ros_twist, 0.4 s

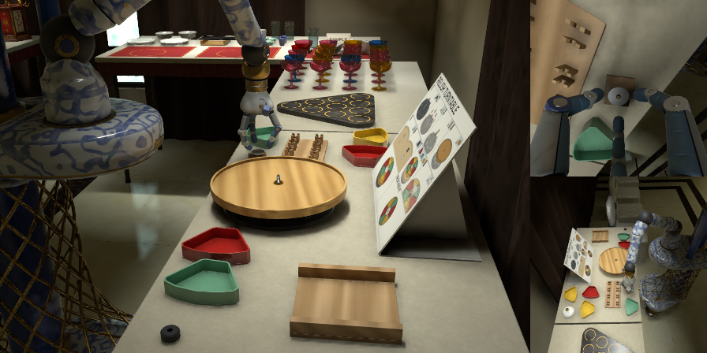R 407 313 50, -1 0 -100, -100 7 1, 49, tips 0 -33 147, 28 16 146, -28 16 146. Base. Camera 682 -1132 574, -16 91 -39, 99 16 -2

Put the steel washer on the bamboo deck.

twist: {linear: {x: 0.000, y: 0.000, z: -0.036}, angular: {x: 0.00, y: 0.00, z: 0.00}}
gripper: {position: 0.049}
thumb: {thumb_x: 0.000, thumb_y: 0.000, thumb_z: 0.000}
index: {index_x: 0.000, index_y: 0.000, index_z: 0.000}
middle: {middle_x: 0.000, middle_y: 0.000, middle_z: 0.000}
cmd_vel: {linear: {x: 0.000, y: 0.000}, angular: {z: 0.000}}
